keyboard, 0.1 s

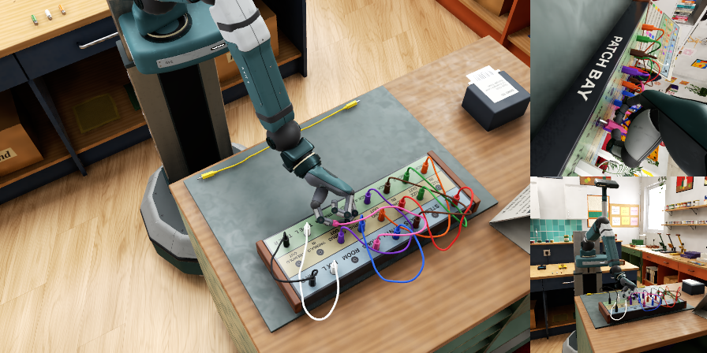R 77 1062 610, -3 52 -86, 100 0 -4, 1, tips 18 34 106, 23 55 107, 7 45 63. Base. Camera 1147, -6 81 58, 100 7 0

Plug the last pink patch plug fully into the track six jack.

> x1
